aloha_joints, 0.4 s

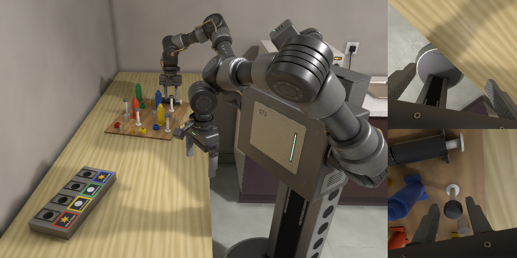R joints 34 127 -71 93 -57 29 20, 106 -762 93, 0 0 -100, -77 64 0, 42. L joints 138 -5 -105 105 -56 40 -154, 385 -45 214, 0 0 -100, 0 -100 0, 110. Torso joints 622. Base. Camera 791 566 742, -46 -74 -49, -85 52 1
[2.403, -0.084, -1.834, 1.837, -0.985, 0.706, -2.687, 1.00, 0.585, 2.223, -1.240, 1.628, -0.999, 0.504, 0.356, 0.38, 0.622, 0.000, 0.000, 0.000]

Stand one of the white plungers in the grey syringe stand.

[2.402, -0.084, -1.834, 1.838, -0.985, 0.706, -2.687, 1.00, 0.587, 2.222, -1.244, 1.629, -0.997, 0.500, 0.357, 0.02, 0.622, 0.000, 0.000, 0.000]
